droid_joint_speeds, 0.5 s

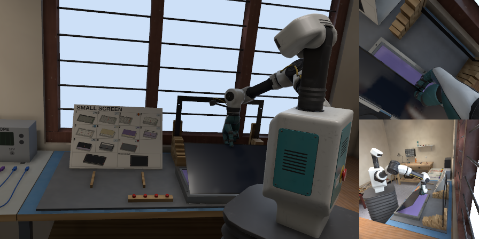R joints -34 125 81 -44 67 -148, 399 -400 992, -53 50 -68, 49 -47 -73, 0, tips 14 42 124, 23 54 126, 7 54 126, -10 43 56, -22 42 51. Torso joints 317. Base. Camera -172 829 1433, 56 -79 -25, -80 -59 8

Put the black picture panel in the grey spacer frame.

[-0.66, 0.15, -0.35, 0.48, -0.28, -0.39, 1.00, 0.000, 0.000, 0.000, 0.000, -0.003, -0.002, -0.001, -0.002, 0.000, 0.000, 0.000, 0.000, 0.000, 0.000, 0.000, 0.000, 0.000, 0.000, 0.000]
